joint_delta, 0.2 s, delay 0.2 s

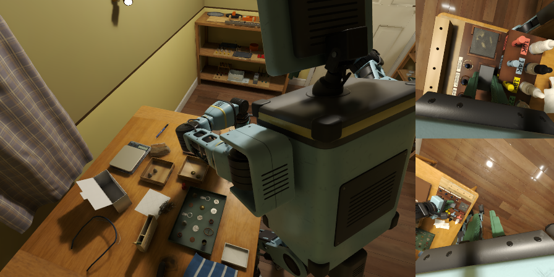R joints 110 51 -61 113 98 -115 62, 438 -265 334, 0 0 -100, 1 -100 0, 23. L joints 87 13 -86 88 80 -78 -61, 414 -38 38, -22 -23 -95, -72 69 0, 27. Torso joints 434. Base. Camera -186 485 843, 62 -30 -72, -44 -90 0

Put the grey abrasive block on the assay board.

L495499498494496505495495 B500500500
